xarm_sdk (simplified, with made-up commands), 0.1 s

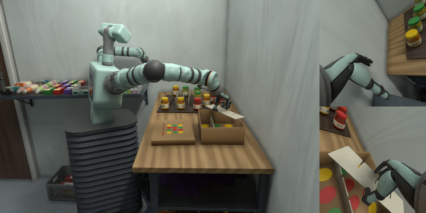R 534 -464 118, -4 1 -100, 100 6 -4, 32, tips 13 10 92, 13 71 91, 5 37 54. L 475 434 172, 0 0 -100, -97 -25 0, 81, tips 13 10 103, 18 -89 104, 3 -90 105. Base. Camera -169 -1490 546, 32 89 -31, 93 -35 -4
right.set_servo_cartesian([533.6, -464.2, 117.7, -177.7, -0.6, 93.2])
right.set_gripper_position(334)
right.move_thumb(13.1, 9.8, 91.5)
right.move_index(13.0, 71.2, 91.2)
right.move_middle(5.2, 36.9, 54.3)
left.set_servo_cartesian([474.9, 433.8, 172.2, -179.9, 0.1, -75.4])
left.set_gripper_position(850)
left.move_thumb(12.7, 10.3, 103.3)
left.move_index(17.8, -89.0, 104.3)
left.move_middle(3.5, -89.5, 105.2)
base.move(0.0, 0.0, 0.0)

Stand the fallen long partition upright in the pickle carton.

right.set_servo_cartesian([528.6, -461.4, 115.1, -177.4, -1.1, 102.2])
right.set_gripper_position(181)
right.move_thumb(12.6, 13.0, 90.4)
right.move_index(13.6, 64.8, 90.4)
right.move_middle(5.2, 36.9, 54.2)
left.set_servo_cartesian([475.1, 433.8, 172.1, -180.0, 0.0, -75.4])
base.move(0.1, 0.0, 0.0)
